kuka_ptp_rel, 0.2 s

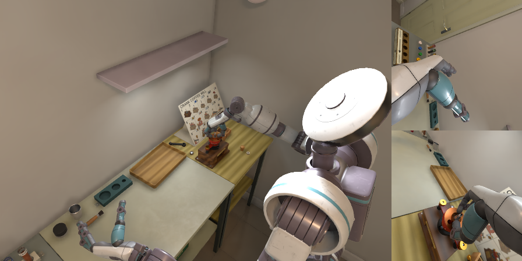R joints 38 43 -13 105 61 -78 -17, 671 -316 957, 0 0 -100, 77 64 0, 13, tips 24 34 134, 26 80 136, 9 54 81. L joints 15 20 48 134 49 -66 97, 540 543 1252, 88 -47 11, -47 -80 36, 119, tips 21 14 152, 30 -130 154, 6 -130 154. Torso joints 530. Base. Camera 38 754 2001, 46 -63 -63, -79 -62 4

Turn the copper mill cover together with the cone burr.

R: GRIP(0.0)
R: SET_thumb({thumb_x -0.1, thumb_y -1.1, thumb_z 0.6})
R: SET_index({index_x -0.7, index_y 2.0, index_z 1.0})
R: SET_middle({middle_x 0.0, middle_y 1.2, middle_z -0.8})
